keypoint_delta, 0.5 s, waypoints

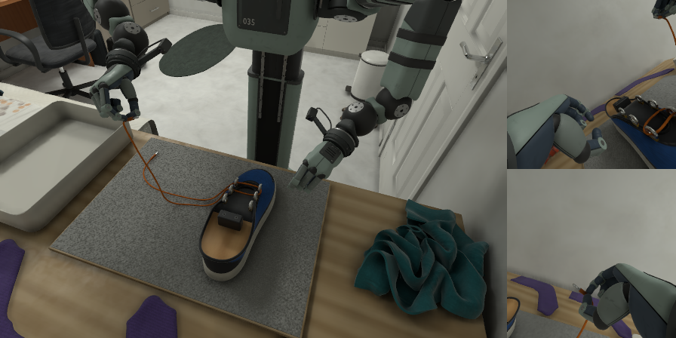R -224 327 439, 36 70 -62, -49 -42 -76, 0, tips 15 30 91, 16 44 92, 5 37 57, -8 35 51. L 90 439 388, -55 80 -23, 35 47 81, 7, tips 14 -25 90, 15 -53 92, 6 -36 62, -8 -34 56. Base. Camera 582, 2 71 71, 100 -3 0

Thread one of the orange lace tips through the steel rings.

R537593470516525562516532549t501504498i501497498m500500500r500500500 L426483510516508499514510499t500501500i500501500m500500500r500500500 B500500500
